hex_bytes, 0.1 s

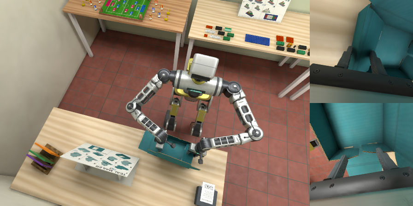R 13 1327 317, 0 100 -1, -30 -1 -95, 73. L 218 1351 253, -28 96 -9, -92 -24 33, 44. Base. Camera 2188, -2 90 43, 100 2 0

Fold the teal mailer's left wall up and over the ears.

80080080080080080053B8187E782287E87D832A0F800800800
